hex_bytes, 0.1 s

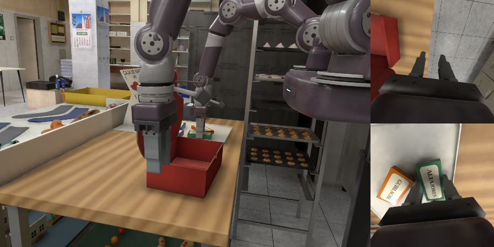R 78 325 1119, 0 100 0, -18 0 -98, 49. L -43 211 511, 6 100 -2, -30 0 -95, 34. Base. Camera 347, 1 25 97, 100 -4 0

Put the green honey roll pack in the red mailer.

7FE7F57B4800800800959800800800800800800A31800800800
